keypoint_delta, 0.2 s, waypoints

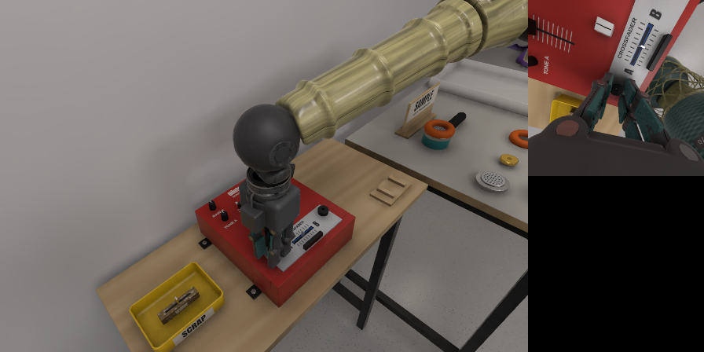R -12 467 347, -1 100 0, 74 0 -67, 20. Camera 564, -4 65 76, 100 6 0

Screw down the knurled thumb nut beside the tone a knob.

R503500500522501500483501499
